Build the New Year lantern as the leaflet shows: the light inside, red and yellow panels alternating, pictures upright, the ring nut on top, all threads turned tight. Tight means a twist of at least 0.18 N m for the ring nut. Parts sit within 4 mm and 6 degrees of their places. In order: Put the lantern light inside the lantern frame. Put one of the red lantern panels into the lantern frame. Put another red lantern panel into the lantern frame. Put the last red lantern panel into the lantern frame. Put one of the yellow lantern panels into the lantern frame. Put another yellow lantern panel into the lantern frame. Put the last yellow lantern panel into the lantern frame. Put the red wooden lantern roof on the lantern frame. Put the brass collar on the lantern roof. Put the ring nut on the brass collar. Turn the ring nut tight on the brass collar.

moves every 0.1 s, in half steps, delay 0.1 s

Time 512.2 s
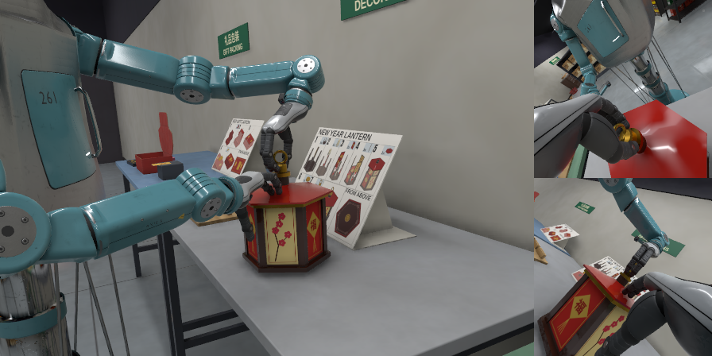C510 R496555464532578554545437563096t515488623i521601625m504606626e421531371 L507535489500600500569500573027t518474624i521433625m504431624e459484519

L500500500500494500500t499501500
L502500500500468500500t499500500
L502502502500438500500
L502502502500414500500t500499500
L500500500500400500500t500501500i500499500m500499500e436542589
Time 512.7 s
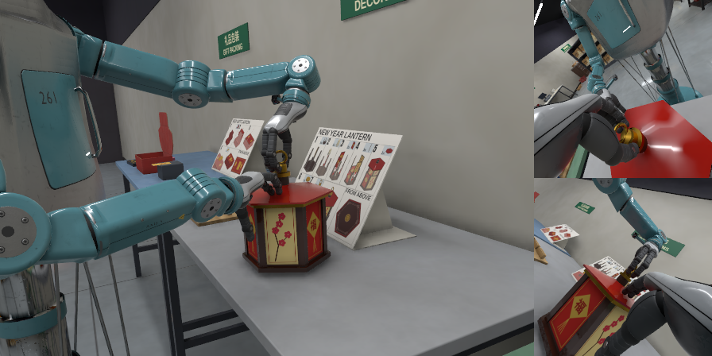C510 R496555464532578555545437563096t515488623i521601625m504606626e422531371 L507535488500600500551500586031t516476624i522431625m504430624e456488525

L500500500498392500500t499501501i500498501
L500500500498392500500t499502501m500499501
L502500500498392500500m500499501
L502500498498392498500
L500500498498392498500
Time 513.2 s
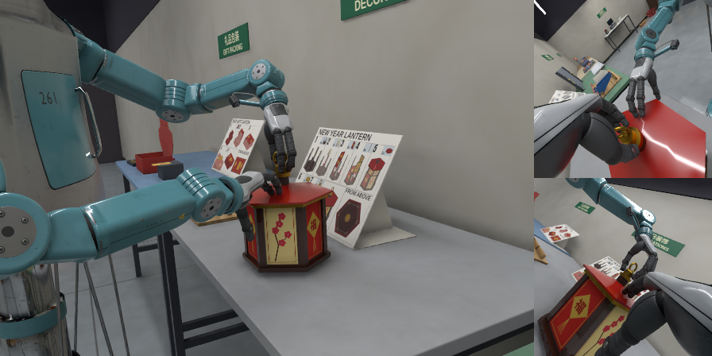C510 R496555464532578554545437563096t515488623i521601625m504606626e422531371 L508535489500600501461499592034t516478624i522429626m504429625e440497545

L500500498498392498500
Ri501489503 L502500498498392500500
L504500500498390500500t499496500i500504500m500503500
L504500500500390500500t499494500i500507500m500509500
L504500500500392500500m500505500
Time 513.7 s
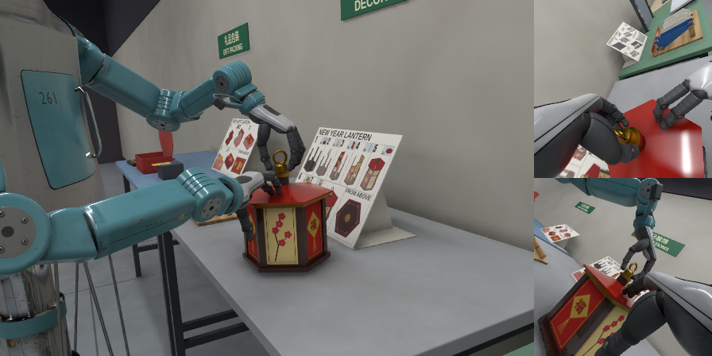C510 R496555464532578554545437563096t515488623i521602626m504606626e421531371 L508534488500600500402500520033t516477625i522429626m504429625e435503545

Ri500489502 L502502502500402500500t500495500i500507500m500506500
L502502502502424500500t500499500i500503500m500502500
Ri500490502 L500502500502482500500t501495499i499504499m500503499
L500502500502542502500t501490497i499506497m500504498
L498502502502584502500t501488497i499507498
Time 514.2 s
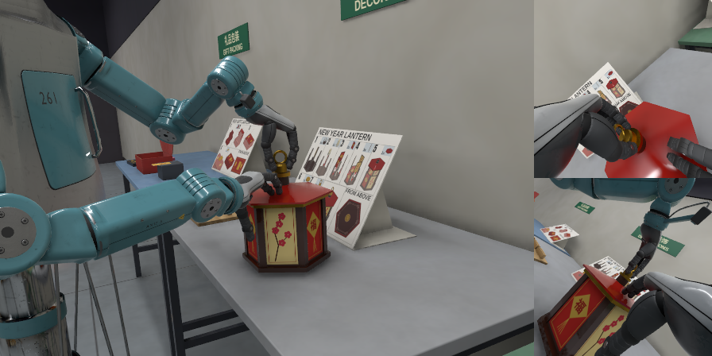C510 R496555464532578555545437563096t515488623i522601625m504606626e421532371 L508534488501600499411501455022t515473625i522437626m504435626e441509531

L498502502500602502500t500489497i500507498m501504498
Ri500489502 L498502502500608500500t499489497i500507498
L500502502500610500500
L500500502500610500500m500504499
L502500502498608502500t498489497
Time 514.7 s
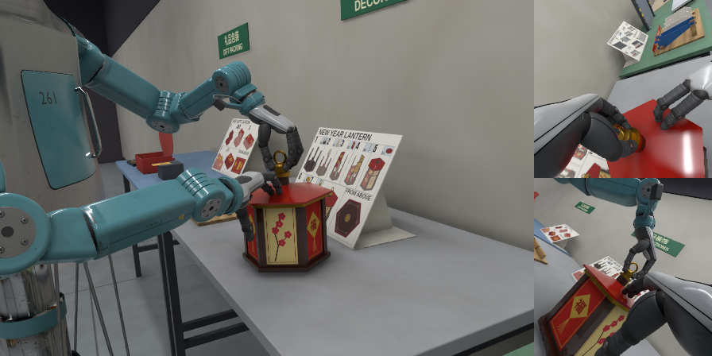C510 R496555464532578554545437563096t515488623i521601625m504606626e421531371 L507535488500600501412500547019t516471624i522438625m504436625e434500548

Ri500489502 L502500504498608502500
L502500504498610500500
L502500502498610500500
L504500502498610500500
L504500500500610500500
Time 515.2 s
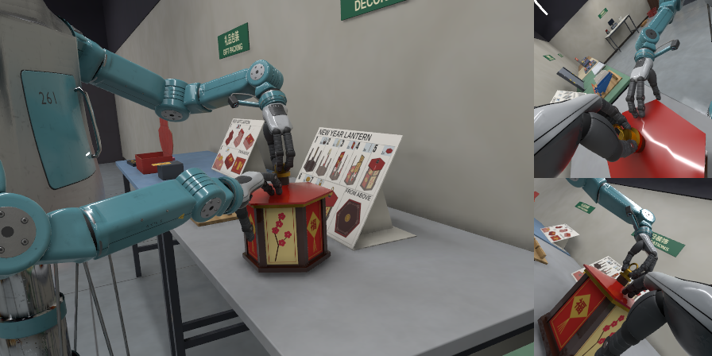C510 R496555464532578554545437563096t515488623i521601625m504606626e421532371 L507535489500600500489500599019t516471624i522438625m504436625e446494540

L504500500500608500500t498492498i499505499
L504500498500598500500t499497500i500502500m500501500
L502500498500578502500t500501500i500499500m500499500
Ri499489503 L502500498500520502500t500501500i500499500m500498500
L502500498500458500500t499501500i500498500m500497500
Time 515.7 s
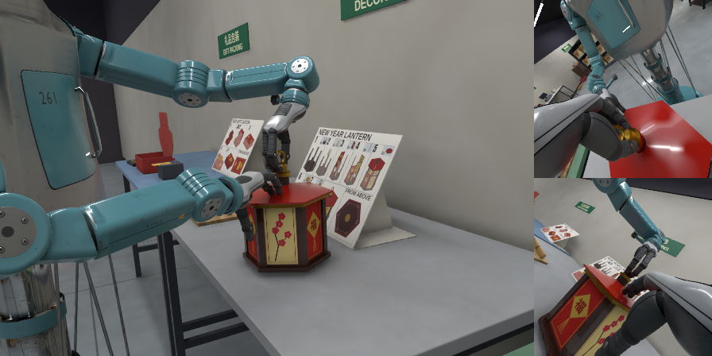C510 R496555464532578554545437563096t515488623i521601625m504606625e421532371 L507535489500600500563500578021t517473625i522437625m504436625e458486522

L500500498500416500500t499501500i500497500m500497500
L500500500500400500500t499505500i500493500m500494500e436538591
Ri500489502 L502500500500394500500t499506499i500492499
L502500498498392500500i500495500
Ri501490502 L500500498498390500500t499501500
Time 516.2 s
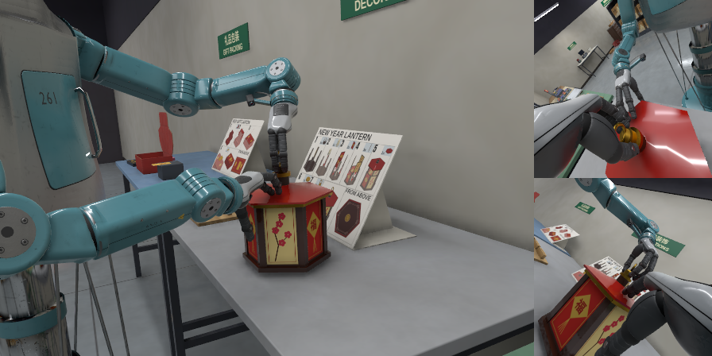C510 R496555464532578555545437563096t515488623i520601626m504606625e421532371 L507535489500600501499499600032t516477625i522430625m504430625e446493540

L500500500498392500500
L502500498498392498500
L502500498498392498500
L502500498498392500500
Ri500489502 L504500500498392500500t500496500i499503500m500503500
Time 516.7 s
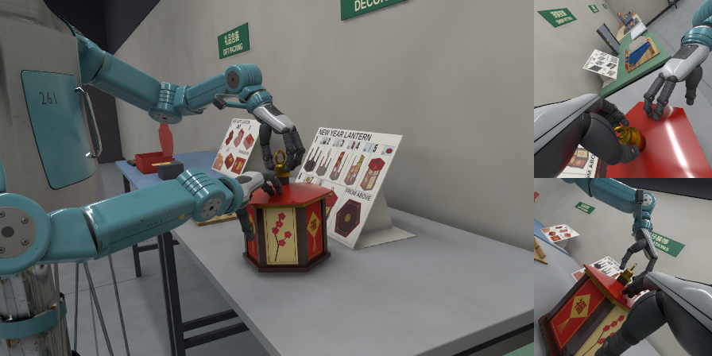C510 R496555464532578554545437563096t515488623i521601625m504606625e422532371 L507535488500600501417499556035t515478625i522428625m504428625e435498549

L504502500500390500500t500494500i499509500m500508500
L504500500500392500500t500494500i500508500m500510500
L502502500500402500500t500495500i500506500m500505500
L500502502502424500500t500495500i500504500
L500502502502482502500t500496499i500503499m500502499
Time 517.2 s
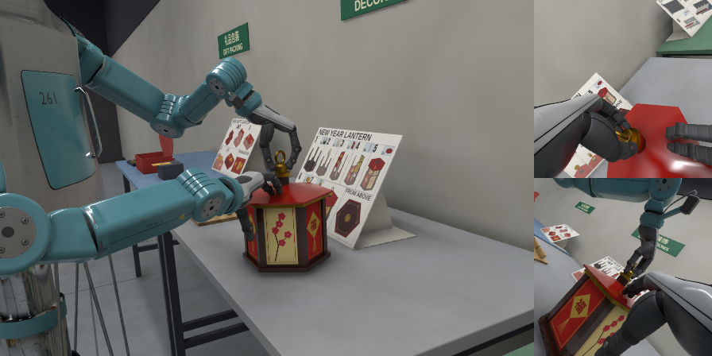C510 R496555464532578554545437563096t515488623i521601625m504606625e421532371 L508534488501600499406500466023t515473625i521436626m504435626e440506535

L498502502502542502500t501492497i500506498m501504498
L498502502502584502500t501491497m501505498
L498502500502602500500t500490497i499506498
L498502500500608500500t499490498i499507498
L498500502498608502500t499489497i499508498m500505498
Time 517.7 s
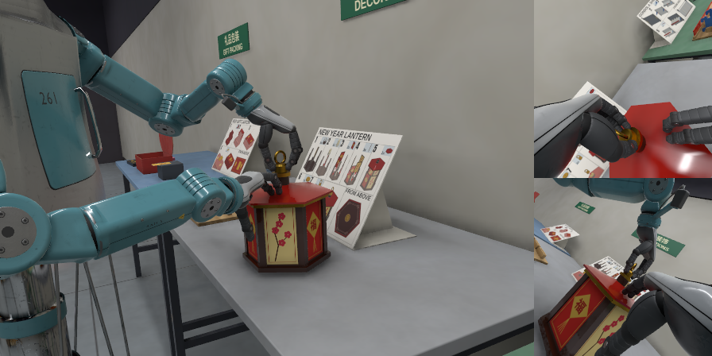C510 R496555464532578554545437563096t515488623i521601625m504606625e421532371 L508535488500600501400500500020t517471624i522437625m504436625e437504542

L500500504498608502500
L502500502498610500500t498490497
L502500502498610500500
L502500502498610500500
L502500502498610500500
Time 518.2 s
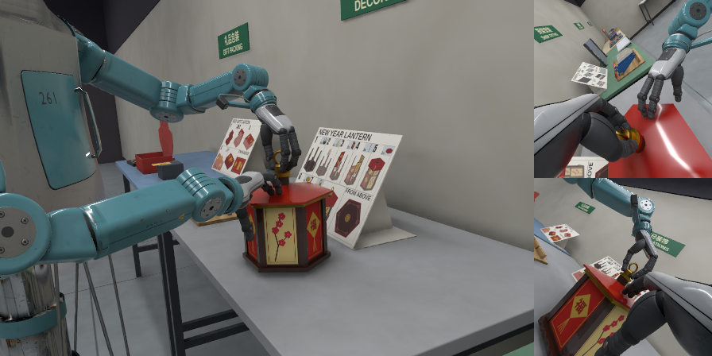C510 R496555464532578554545437563096t515488623i521602625m504606625e421532371 L507535488500600501444499583019t517471624i521438625m504436625e437496548

L504500502500610500500
L504500502500610500500
L504500500500608500500t498492498i500505498m500503499
L504500498500598500500t499497500i500502500m500501500
L504498498500582500500t500501500i500499500m500499500
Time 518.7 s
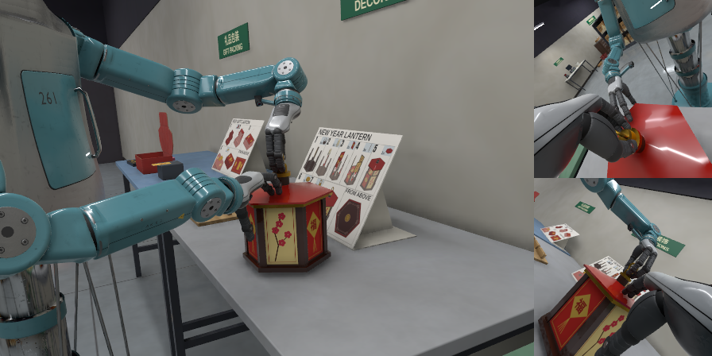C510 R496555464532578554545437563096t515488623i521602625m504606625e421532371 L507535489501600500544500590019t517471624i521438625m504436625e456487527

L502498498500550502500t500501500i500499500m500498500
Lt499502500i500498500m500497500
L500498498500504500500t499502500i500498500m500497500
Lt499505500i500493500m500494500
L502500498t498506499i500493500
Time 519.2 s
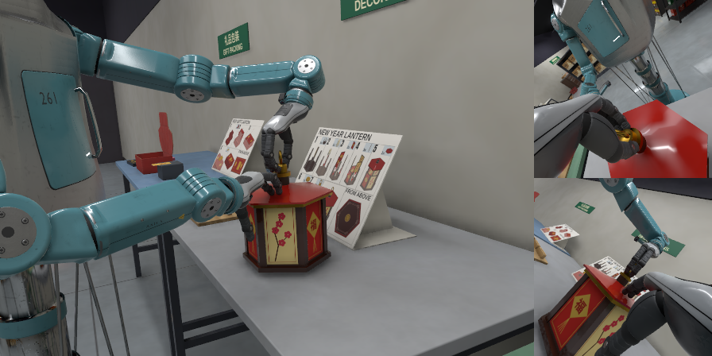C510 R496555464532578554545437563096t515488623i521602625m504606625e421532371 L507535489500600500569500573026t517475625i521435626m504433625e460484520

hold
R498512500 Lt498501500
L500502502500484500500
L502502502500454500500
L502502502500424500500e455532579
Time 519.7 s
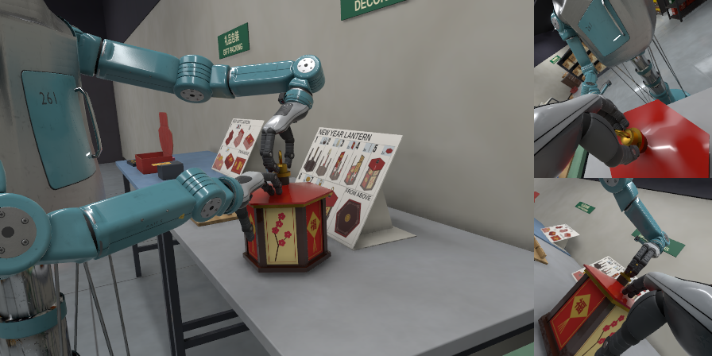C510 R496555464532578554545437563096t515488623i521602625m504606625e421532371 L507535488500600500566500575036t515479624i521429626m504429625e459484521

L500500500500404500500
L500500500498396500500
L500500500498392500500
L500500500498392500500
L500500500498392498500
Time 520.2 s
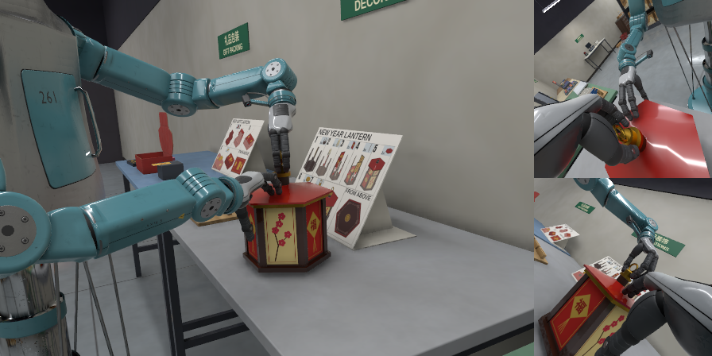C510 R496555464532578554545437563096t515488623i521601625m504606625e421531371 L508535489500600501489499599035t515478624i521429626m504429625e445493541

L502500498498392498500
L502500498498394500500
L502500498498396500500
L502500498498394498500
L502500500500392498500t500495500i500506500m500504500
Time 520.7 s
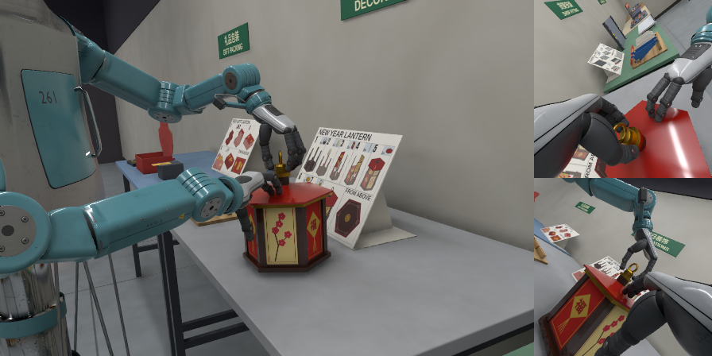C510 R496555464532578554545437563096t515488623i521601625m504606625e421531371 L508535488499600501413499549035t515478624i521429626m504429625e435498549

L504500502500390500500t500489500i500511500m500510500
L504500500500396500500t500496499i500502499m500501500
L502502500500408500500t500499500i500502500m500500501e539520429
L500502500502444500500t501499500i500502500m501500500
L500502502502506502500t501494499i499507499m500504499
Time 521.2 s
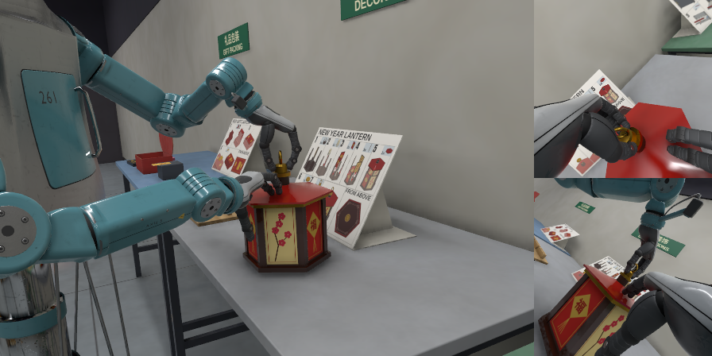C510 R496555464532578554545437563096t515488623i521601625m504606625e421531371 L508535488501600499408500460025t515473624i521434625m504432625e441506535

L500502502502562502500t501489498i499509498m500506499
L498502502502594502500m500504499
L498502502500606500500t499489497i500507498
Ri499489502 L498502502500608500500t498489497i500508498m500503499
L500500504500608502500t498488497
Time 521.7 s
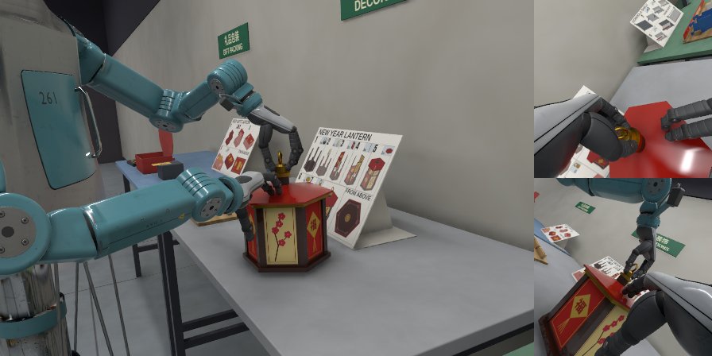C510 R496555464532578554545437563096t515488623i521601625m504606625e421532371 L508535488500600500400500508019t517471624i521438625m504436625e437502544

L502500504498606502500t498489497
L502500504498606500500m500504499
L502500504498606500500
Ri501489503 L504500504498608500500
L504500502498610500500
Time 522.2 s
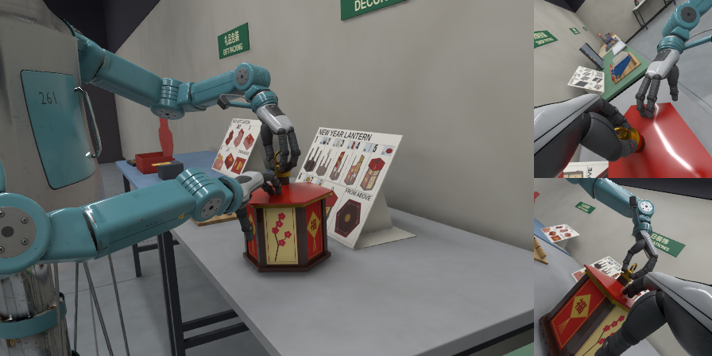C510 R496555465532578554545437563096t515488623i520601625m504606625e421532371 L507535488500600501448499586018t517470624i521438625m504436625e438494549

L504500502500610500500
L504500500500610500500
L504500498500606500500t498493498i500504498m500502499
Ri500489502 L504500498500596500500t500499500i500501500m500501500
L504498498500574500500t500501500i500499500m500499500
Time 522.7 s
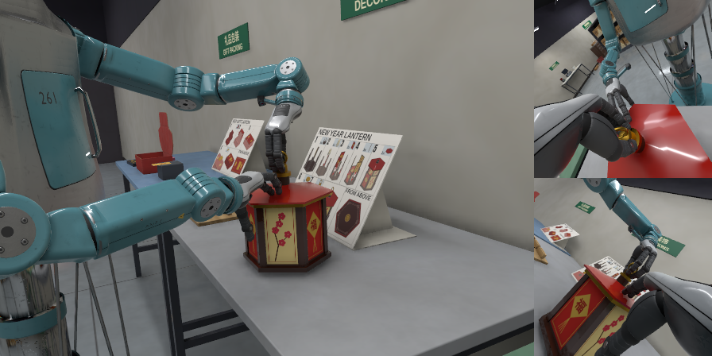C510 R496555464532578554545437563096t515488623i521602626m504606625e421532371 L507535489501600500541500591018t517471624i521438625m504436625e454488530

L502498496500540502500t500501500i500498500m500498500
Lt499502500i500498500m500497500
Li500497500m500496500
Lt498506499i500492500m500494500
Ri500489502 Lt497506499
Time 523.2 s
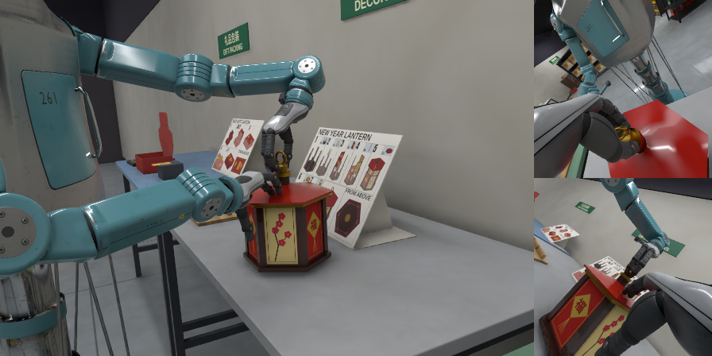C510 R496555465532578554545437563096t515488623i521601625m504606625e421532371 L507535489500600500569500573025t518474625i522435625m504433625e460483519

Lt497506499
Lt499501500
L502502502500478500500
L502502500500448500500i499500500
L502502502500420500500e452534587
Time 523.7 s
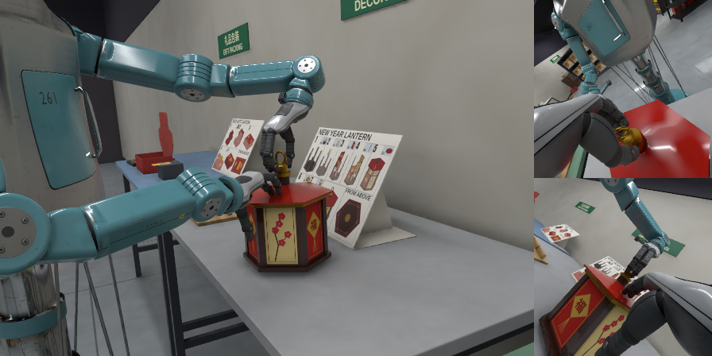C510 R496555464532578554545437563096t515488623i521602625m504606625e421532371 L508535489500600501560500580036t515479624i522428625m504428625e457486524

L500500502498402500500
L500500500498394500500
L500498500498392498500
L502500500498392498500
L500500498498394500500
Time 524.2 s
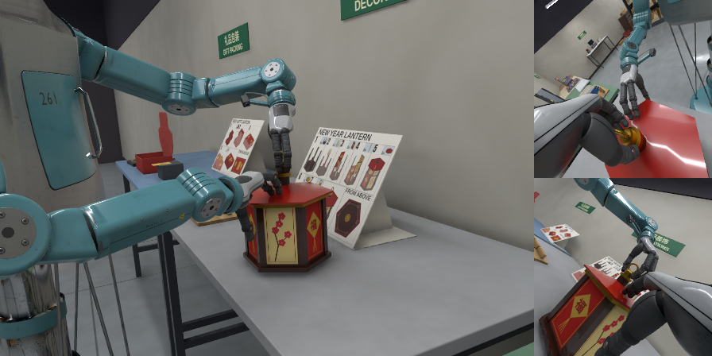C510 R496555464532578554545437563096t515488623i521601625m504606625e421532371 L508535489500600501486499599035t515479624i521428625m504428625e444493543

L500500498498396500500
L500500498498398500500
L502500498498396498500
L504500500498394498500
L504500500500392498500
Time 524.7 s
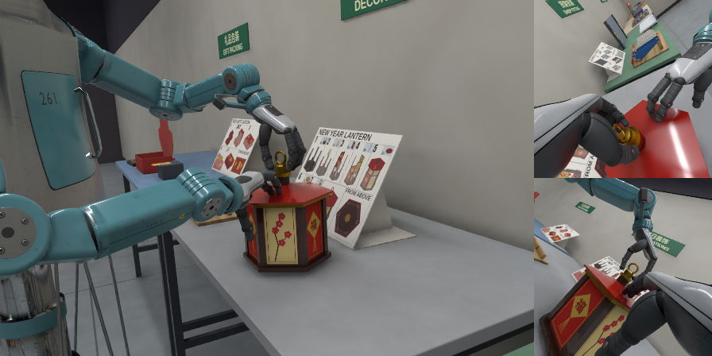C510 R496555464532578554545437563096t515488623i521601625m504606625e421532371 L508535488500600501412499547035t515479624i521428625m504428625e435496550

Ri501489503 L504500500500390500500
L502500500500396500500
L502500500500408500500e537518429
Ri500488502 L500502500502434500500
Ri500489502 L500502502502468502500
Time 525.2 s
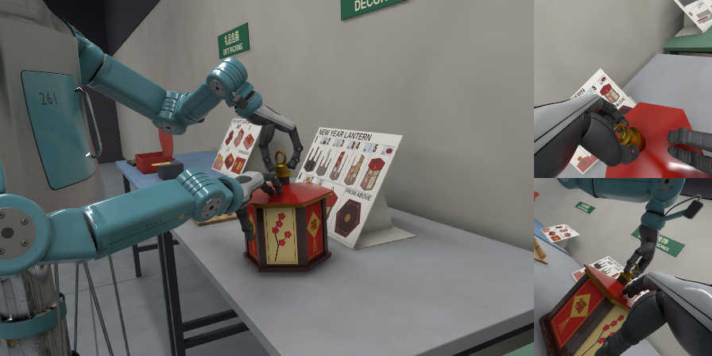C510 R496555464532578554545437563096t515488623i521602626m504606625e421532371 L508535488501600499409500459035t515479624i521428625m504428625e442504535

hold
Ri500490502
Lt500495500i500505500m500505500
Ri500489502 Lt500490500i500511500m500511500
Lt500489500i500512500m500512500
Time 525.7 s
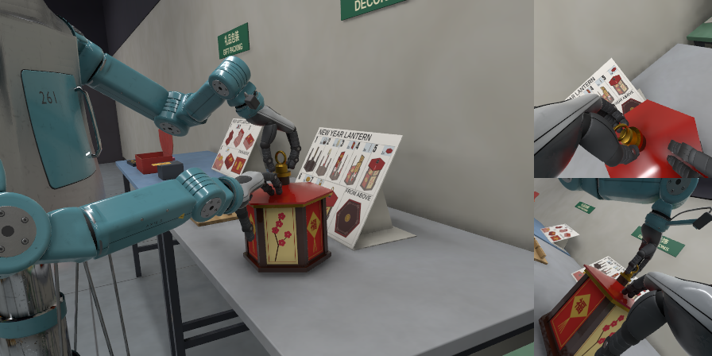C510 R496555464532578554545437563096t515488623i521601625m504606625e421531371 L508535489500600500416500446034t515478624i521429625m504429625e444504532

Lt500491500i500505500m501505500
Lt500497499i500504499
Lt501486495i500510496m501504497
Lt502477491i499517493m500508496
Li499517494
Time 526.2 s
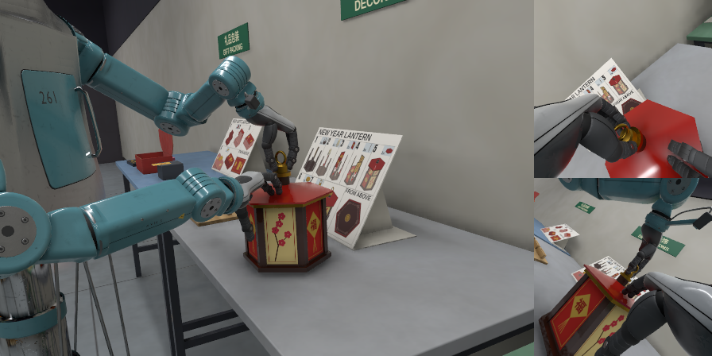C510 R496555464532578554545437563096t515488623i521601625m504606625e421531371 L508535489500600500416500446020t516471624i521436626m504437625e444504532

L502500500500516500500t502477492i499517494m500508497
Ri499489502 L502500500500546500500
L500500500500576500500
L500500500500596500500
L500500500500604500500t503474491i499519494m501508497
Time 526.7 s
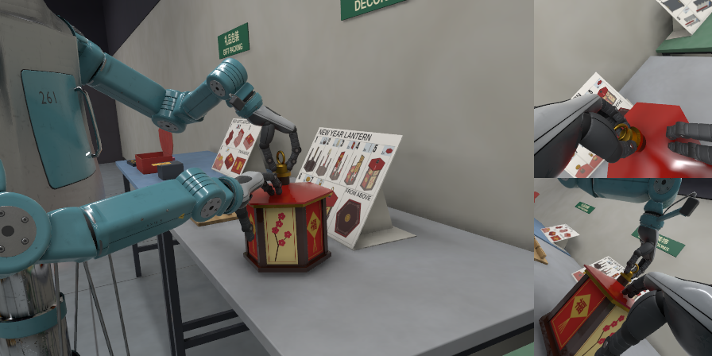C510 R496555465532578554545437563096t515488623i520601625m504606625e421531371 L508535489500600500402500482019t515471624i521436625m504438625e440503539

L500500500498608500500t503473490i499519493
L500500500498608500500m501509497
L500500500498606500500
Ri501489502 L500500500500604500500
L500500500500602500500
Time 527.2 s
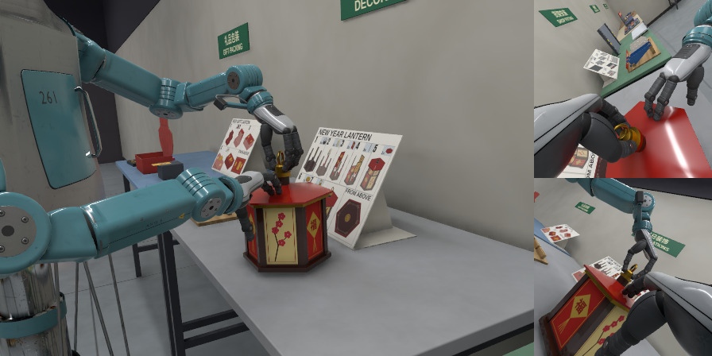C510 R496555465532578554545437563096t515488623i520601625m504606625e421531371 L508535489500600500428500570019t515471624i521437625m504438625e436495551

L500500500500600500500
L500500500500592500500
L500500500500578500500
L500500500500562500500
L498500500500552500500
